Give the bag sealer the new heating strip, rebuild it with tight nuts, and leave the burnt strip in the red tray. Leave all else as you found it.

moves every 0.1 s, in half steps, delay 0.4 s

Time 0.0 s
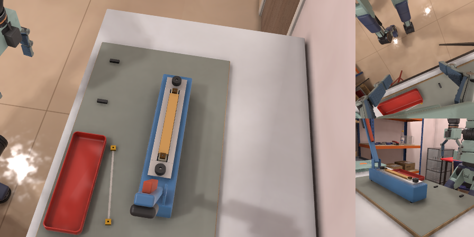C555 R410706420500600500532500595138e342578418

hold
B504501502
B514502507
B527505513
B540507519
B551510525
B557511528
B560512530
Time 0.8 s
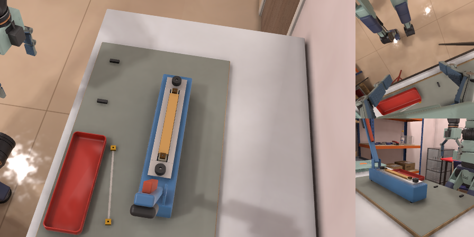C555 R414705421501600500531500595138e345578418

B558511529
B555511527
B547509523
B537507519
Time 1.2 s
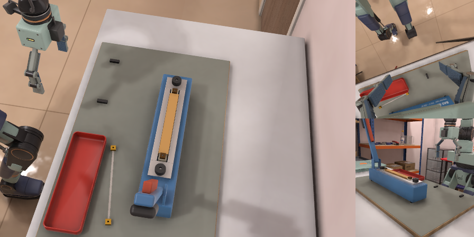C555 R436706427500600500524500597138e366578418

B524504513
B512502506
hold
hold
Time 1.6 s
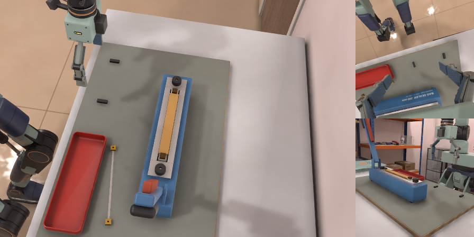C555 R459706434500600500516500599138e390578420

hold
hold
hold
R516498499500506500460
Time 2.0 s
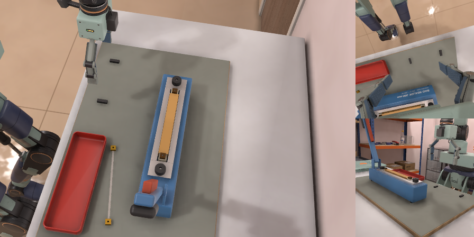C555 R463706436500600500514500599138e397578421

R536496498500516500460
R550496499500540502460
R556494499500566502460
R562494498500588500460
R562496498500600498460
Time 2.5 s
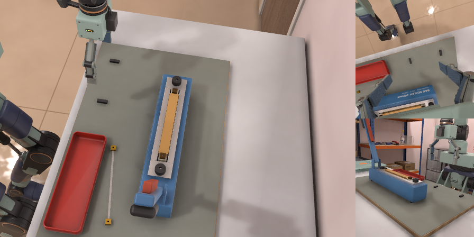C555 R464705436501600500516500599138e397578421

R562496498500606500460
R562494500500606500460
R562494498498608498468
R562496498498610498500
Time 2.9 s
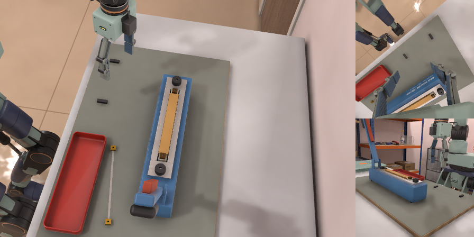C555 R476704435499600500558500581092e406582423

R562498498500606500500
R562498498500604500500
R560500497498600500500
R554502499498588498500
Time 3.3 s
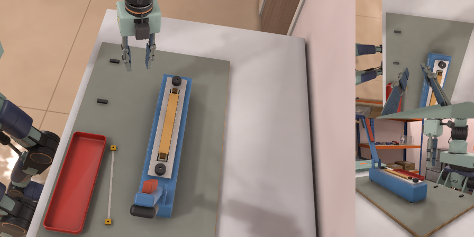C555 R490703434500600500599500513034e415587429

R552504497500570498500
R546506497500550498500
R536510496500530498500
R524514501500514500500
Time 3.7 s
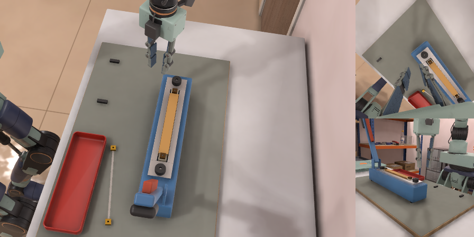C555 R503703434499600500579501439031e424595435

R510510501
hold
R500500500
hold
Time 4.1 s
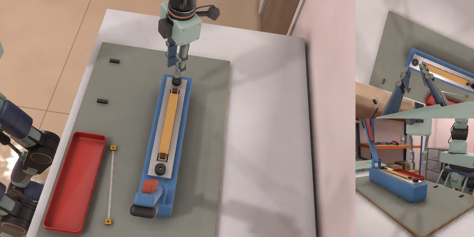C555 R513704433500600500549500413031e431602438

hold
hold
hold
R500512500
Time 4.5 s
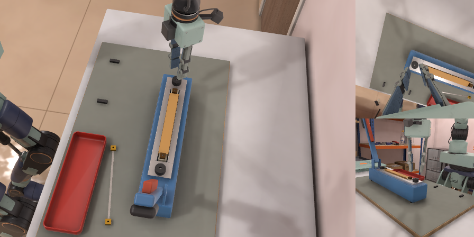C555 R515705433500600500547500412031e432604438

R500528500500500498500
R500538500
R500538500
R500532500
R500522500
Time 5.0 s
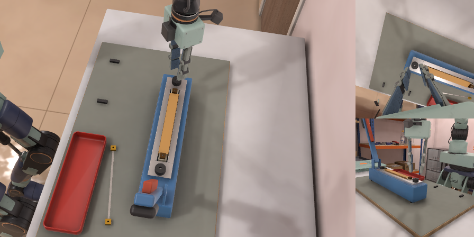C555 R515707433500600500547500412031e433604438

R500508500
hold
R500500500
R500500500500500500486
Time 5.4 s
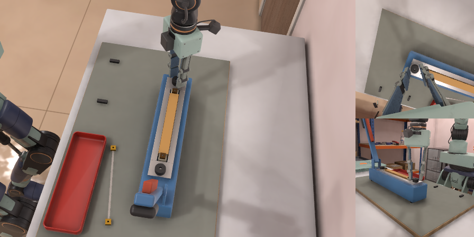C555 R515715433500600500547500412031e435606439

hold
hold
hold
hold
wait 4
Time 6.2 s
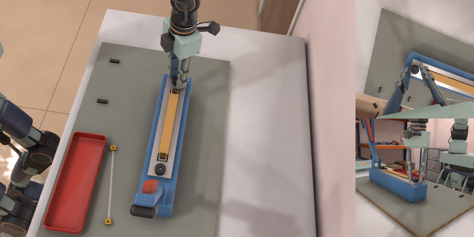C555 R515715433501600500547500412029e435606439

R500500500500500500490
hold
hold
hold
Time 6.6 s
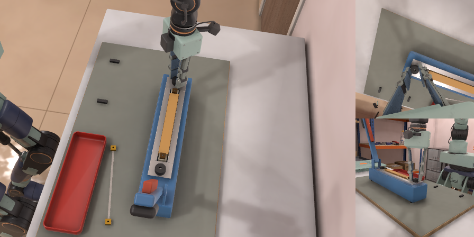C555 R515715433500600500547500412024e435606439

hold
R500500500500454500500
R502500500500408500500
R502500500500394500500
R500500500502392500500
R500500500502390500500
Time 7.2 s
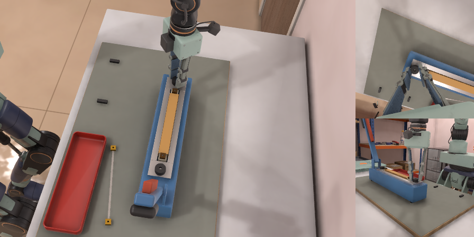C555 R515715433500600500547500412024e435606439

R500500500502390500500
R500500500502392500500
R500500500502390500500
R500498500502390500500
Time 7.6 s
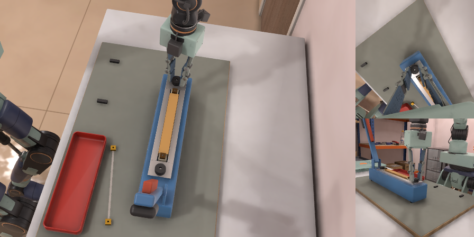C555 R515715434500600500594500466024e436605433

R500498500502390500500
R500498500502392500500
R500498500502390500500
R500498500502390500500
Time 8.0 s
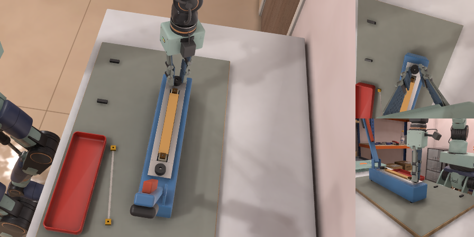C555 R514715434500600500589500546024e436605427

R500498498502394500500
R500498498502392500500
R500498498502392500500
R500498498502390500500
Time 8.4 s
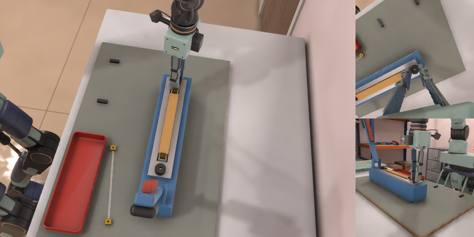C555 R514716434499600500526501597024e437605421

R500498498502392500500
R500498498502392502500
R502498498500392502500
R502498498500392502500
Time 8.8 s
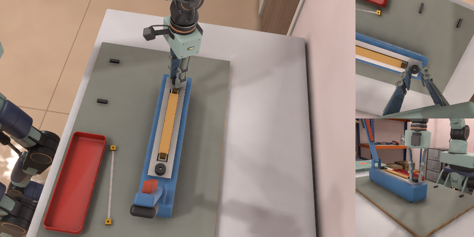C555 R514716433500600499447501585024e438605415

R502498496500390500500
R502498496500390500500
R502498496500396500500e508516466
R502498496500428500500
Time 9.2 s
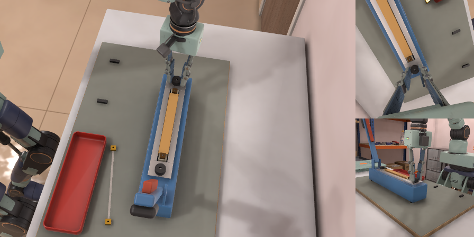C555 R514716433500600500402500520024e439607409

R502498496500460500510
R502498496500484500506
R502498498
hold
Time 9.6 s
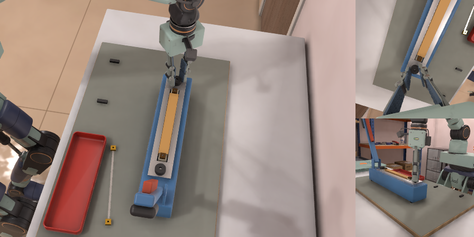C555 R514716434500600500418500443024e440609402

hold
hold
R498500500500546500500
R498498500500592500500
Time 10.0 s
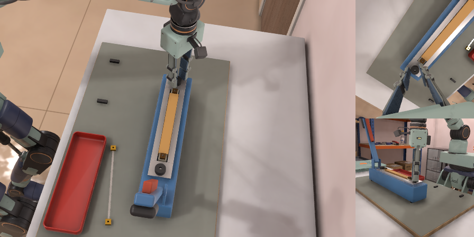C555 R515715433500600500430500429030e440610400

R500498502500608500500
R502496502500612500500
R500496500500610500500
R500494500500610500500
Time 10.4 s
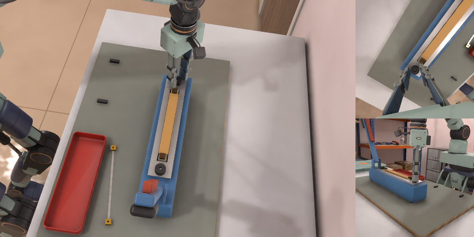C555 R515715433500600500421500439030e440610401

R498496502500610500500
R500498500500612500500
R500498500500610500500
R500500500500610500500
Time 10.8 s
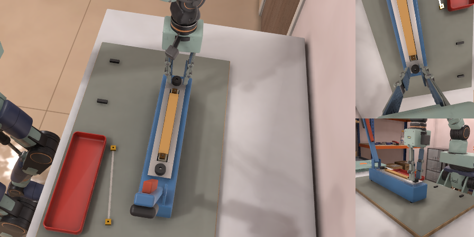C555 R515714433500600500402500517030e439607408

R500500502500608500500
R500500500500610500500
R500500500500610500500
R500500500500610500500
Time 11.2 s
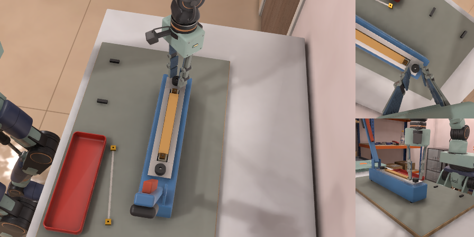C555 R515714433500600500447500585031e437605414

R500500502500608500500
R498500500500610502500
R498502500500610502500
R500504500498612500500
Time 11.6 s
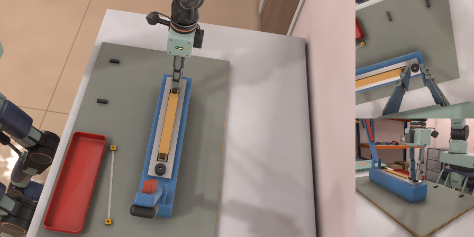C555 R515714433500600501527500596030e436604421

R500504502498608500500
R500504502500610500500
R500504500500610500500
R500504500500612500500
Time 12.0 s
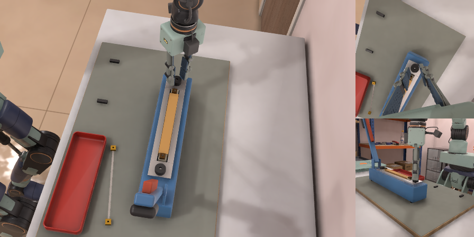C555 R514714433500600501590500544031e436604427

R500504500500612502500
R500504500500602502500e501508522
R500504500498566500500
hold
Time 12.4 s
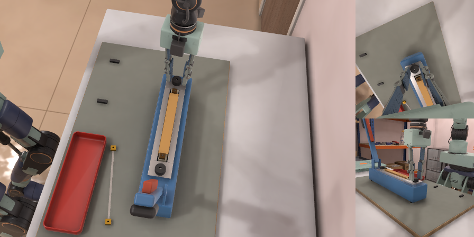C555 R515714433500600500594500465030e435605434

hold
R500500500500500500486
hold
hold
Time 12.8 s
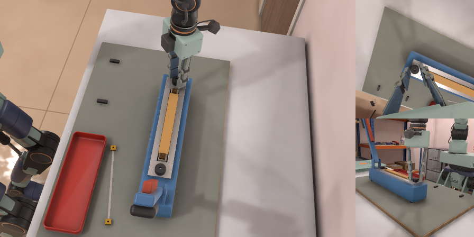C555 R515715434500600500549500413030e435606439

hold
hold
R500500500500498500492
hold
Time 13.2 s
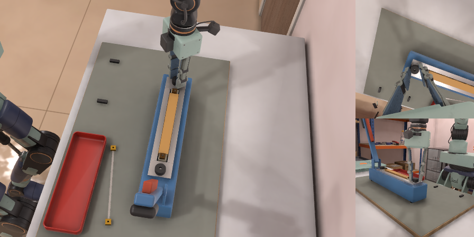C555 R514715433501600500547500412024e435606439

hold
R500500500500456500500
R500498500500410500500
R500498500500394500500
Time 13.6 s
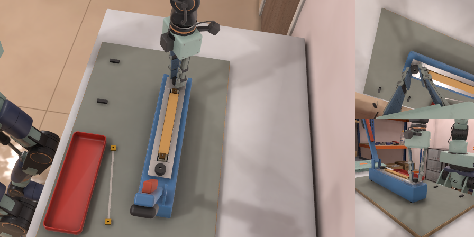C555 R514715433501600500548500412023e435606439

R500498500502392500500
R500498502502392500500
R500498502502390500500
R500498502502394500500
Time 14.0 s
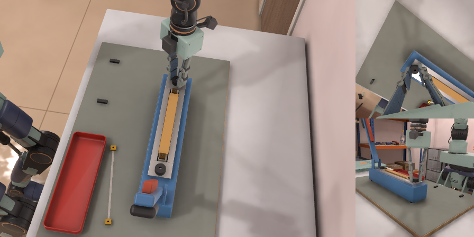C555 R514715433500600500574500433023e435606436

R500498502502392500500
R500498502502390500500
R500498502502392500500
R498498502502392500500
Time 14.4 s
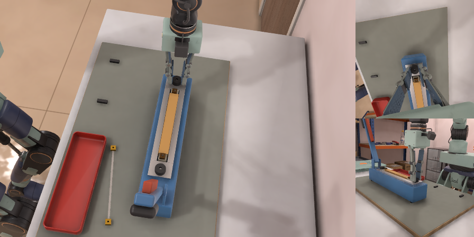C555 R514715433500600500600500508023e436605430

R498498502502392500500
R498498500502390500500
R498498500500394500500
R498498500500392500500
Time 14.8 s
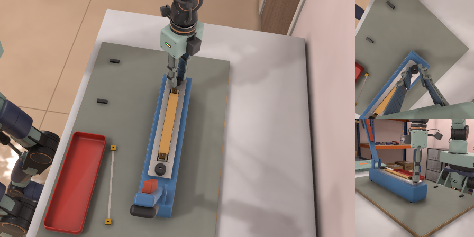C555 R514715433500600500562500578023e436604424

R500498500500392502500
R500498500500392502500
R500498500502392500500e504508464
R500498500502390500500
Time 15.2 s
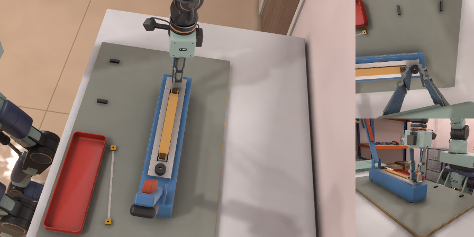C555 R514715434500600500485500599023e437604418

R500498500500394500500
R500498500500390500500
R500496500500390502500
R500496500500394502500
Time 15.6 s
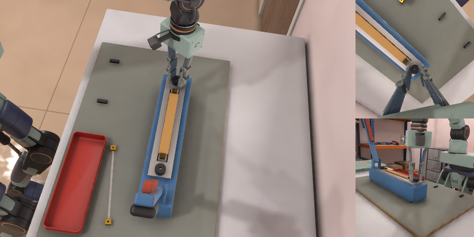C555 R514715434500600499417500556023e438606411

R502496500500396502500
R502496500502428500500
R502496500502460500510
R502496500500482500508
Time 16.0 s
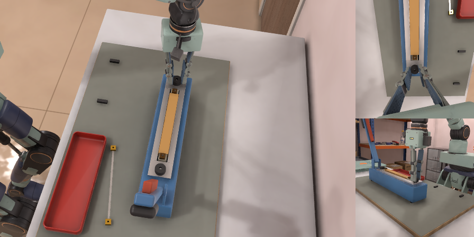C555 R514715434500600499402500479023e439608405

hold
hold
R498502500
hold
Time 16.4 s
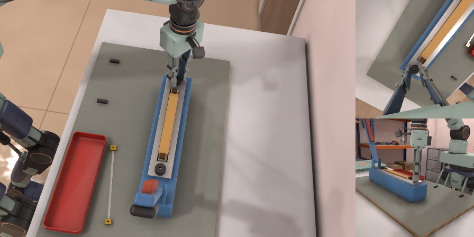C555 R515715434500600500428500430026e440610401

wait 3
R500498500500546500500
R500498500500594500500
R500496500500610500500
R500496500500610500500e495490522
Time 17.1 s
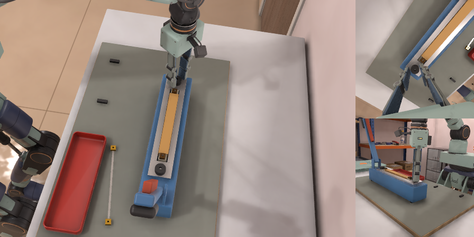C555 R514715434500600500430500428031e440610401

R500496500500610500500
R500496500500612500500
R500496500500612500500
R500498500498612500500
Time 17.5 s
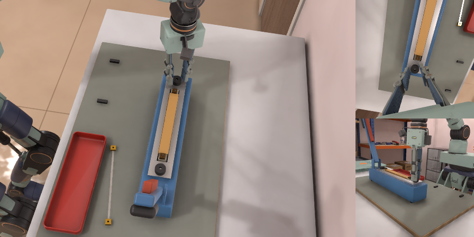C555 R514715434500600500403500475031e439608405

R500500500498608500500
R500500500500610500500
R500500500500610500500
R500500500500610500500
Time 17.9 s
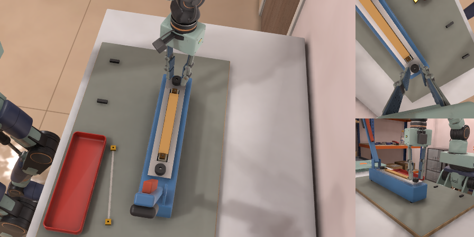C555 R514714434500600500417499556031e438606411

R500500502500612500500
R498500500500610500500
R500500500498612500500
R500500500498610500500
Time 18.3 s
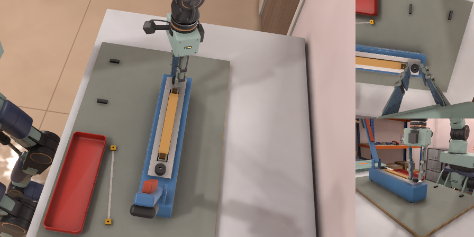C555 R515714433499600500485500599031e437604417

R500502500500608500500
R500502498500612500500
R500502500500610500500
R500504502500610500500
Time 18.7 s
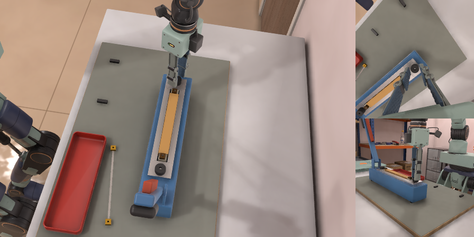C555 R514714433500600500564500577031e436604424

R498504500500610500500
R498504498500610502500
R500504498498610502500
R502506500498600500500
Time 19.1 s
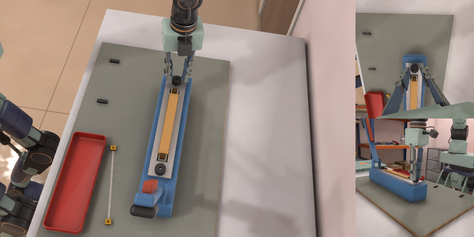C555 R515714433500600500600500505031e435604430

R500504502500564500500
hold
hold
R500500500500500500486
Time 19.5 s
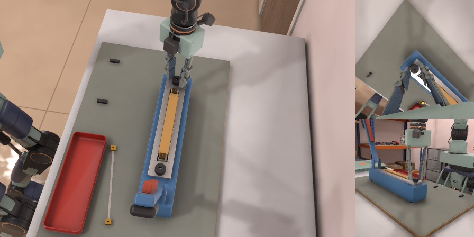C555 R514715433500600500571500429031e435606437

hold
hold
hold
hold
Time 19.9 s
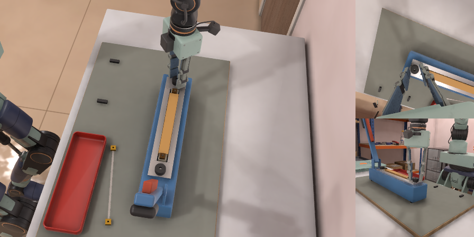C555 R514715433500600500548500412031e435606439

hold
R500500500498498500490
hold
R500500500500500500500
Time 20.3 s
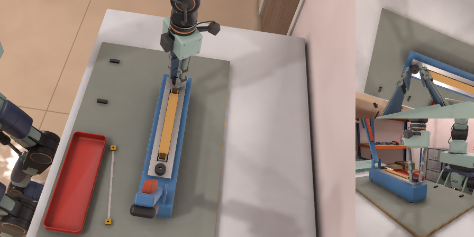C555 R514715433500600501547500412025e435606439

hold
hold
hold
hold
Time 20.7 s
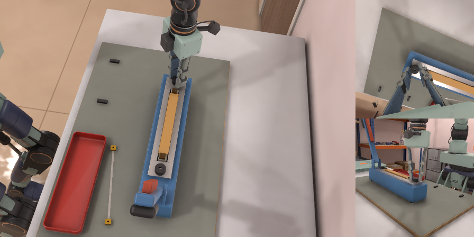C555 R514715433500600500548500412024e435606439

R500500500500454500500
R500500500500410500500
R500500500500394498500
R500500500500394498500
R500500502500390500500
R500500502500390500500
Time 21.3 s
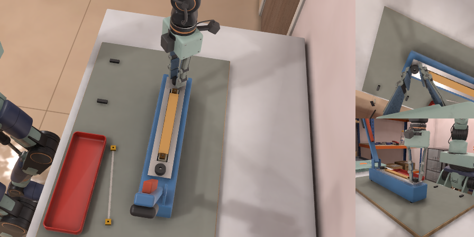C555 R514715433500600500559500420024e435606438

R500498502502390500500e504494462
R500498502502392500500
R500498502502392500500
R498498502502392500500
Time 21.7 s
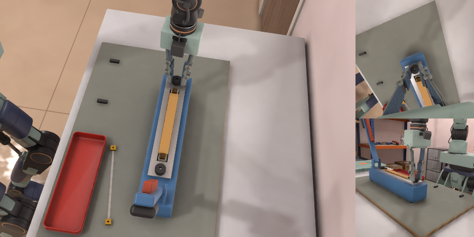C555 R514715433500600500599500487024e436605432

R498498502502392500500
R498498502502394500500
R498498500502392500500
R498498500502392502500
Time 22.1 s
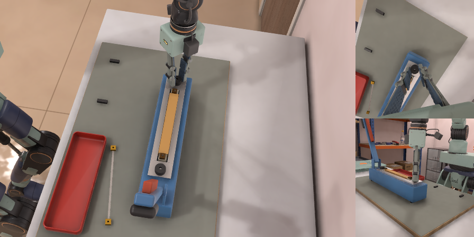C555 R514715433500600500577500564024e436604425

R498498500502394502500
R498498500502392502500
R498498500502390500500
R498498500502392500500
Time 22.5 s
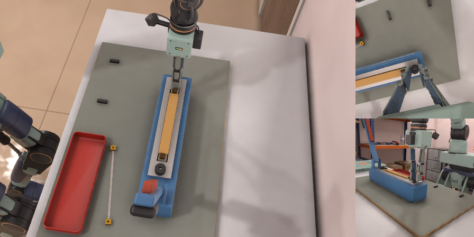C555 R514715434500600499505501600024e437604419

R498498500500394502500
R500498500500390502500
R500498498500390502500
R500498498502392502500
